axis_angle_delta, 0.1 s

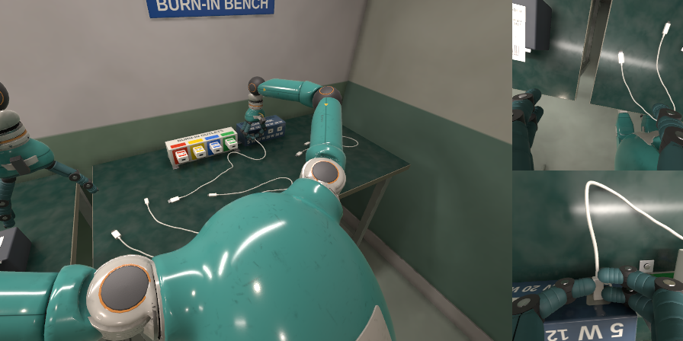R 590 -391 47, -1 7 -100, 14 99 6, 3, tips 0 -11 129, 12 8 130, -12 11 131. L 390 301 224, -1 0 -100, 0 -100 0, 126, tips 0 75 145, 12 -74 147, -12 -74 147. Base. Camera -158 182 600, 62 -49 -62, -61 -79 2

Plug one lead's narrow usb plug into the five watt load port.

right position: 0.2 0.0 -0.1; rotation: -0.19 0.09 -0.98 0.2; gripper: 0.0; thumb: 0.0 1.4 -1.1; index: 0.0 -1.0 -0.6; middle: 0.0 -1.2 -0.7
left position: 0.1 0.0 0.0
base: 0.0 0.0 0.0
